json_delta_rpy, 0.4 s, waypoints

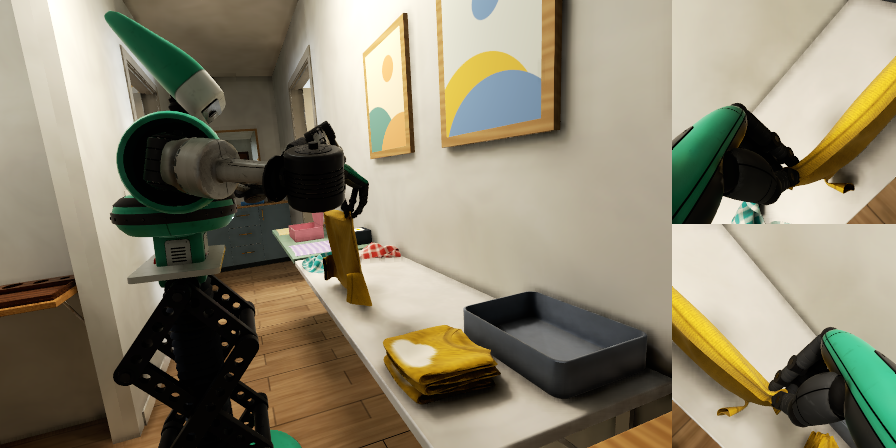R 415 -61 290, -13 -4 -99, 96 26 -14, 0, tips 13 40 124, 22 50 126, 3 52 125, -12 47 122, -28 49 109. L 411 159 290, -13 3 -99, -96 23 13, 0, tips 15 -37 125, 22 -50 126, 2 -47 124, -12 -47 122, -28 -49 109. Base. Camera 140 -914 408, 26 95 -16, 96 -28 -9

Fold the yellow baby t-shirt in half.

{"right": {"position": {"x": -13.6, "y": -0.5, "z": 45.9}, "rotation": {"roll": -0.9, "pitch": 3.4, "yaw": -0.1}, "thumb": {"thumb_x": 8.2, "thumb_y": 38.9, "thumb_z": -22.0}, "index": {"index_x": -3.1, "index_y": -22.7, "index_z": -11.2}, "middle": {"middle_x": 2.2, "middle_y": -11.4, "middle_z": -6.4}, "ring": {"ring_x": 0.0, "ring_y": -0.1, "ring_z": 0.0}, "little": {"little_x": 0.2, "little_y": 0.6, "little_z": 0.0}}, "left": {"position": {"x": -13.3, "y": 0.3, "z": 45.5}, "rotation": {"roll": 0.9, "pitch": 3.3, "yaw": 0.0}, "thumb": {"thumb_x": 5.2, "thumb_y": -38.8, "thumb_z": -21.1}, "index": {"index_x": -3.2, "index_y": 23.0, "index_z": -12.1}, "middle": {"middle_x": 3.2, "middle_y": 9.3, "middle_z": -5.6}, "ring": {"ring_x": 0.0, "ring_y": -0.8, "ring_z": 0.0}}}
